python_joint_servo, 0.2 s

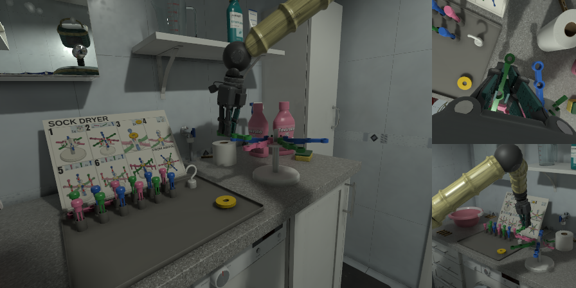R joints 132 36 30 99 112 47 41, 823 -294 197, 24 0 -97, 1 -100 0, 11. Torso joints 753. Base. Camera 326 224 307, 71 -67 -22, -69 -72 -5
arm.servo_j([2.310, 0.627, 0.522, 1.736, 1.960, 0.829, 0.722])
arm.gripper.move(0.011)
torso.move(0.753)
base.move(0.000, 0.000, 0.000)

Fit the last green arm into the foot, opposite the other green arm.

arm.servo_j([2.278, 0.740, 0.600, 1.721, 1.973, 0.877, 0.302])
arm.gripper.move(0.000)
